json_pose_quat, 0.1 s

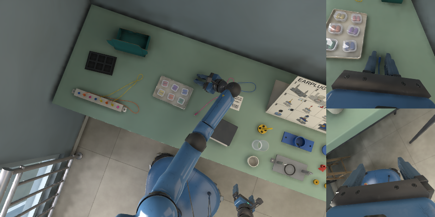R 298 -183 766, 48 7 -87, -2 -99 -10, 94. L 659 365 828, -7 76 -65, 100 9 0, 26. Base. Camera 303 349 2245, 8 6 -99, 57 -82 0
{"right": {"position": [0.298, -0.183, 0.766], "rotation": [0.044, -0.967, 0.024, -0.249], "gripper": 0.094}, "left": {"position": [0.659, 0.365, 0.828], "rotation": [0.311, -0.611, -0.671, -0.282], "gripper": 0.026}, "base": [0.000, 0.000, 0.000]}

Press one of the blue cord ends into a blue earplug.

{"left": {"position": [0.659, 0.365, 0.820], "rotation": [0.310, -0.611, -0.671, -0.282]}}
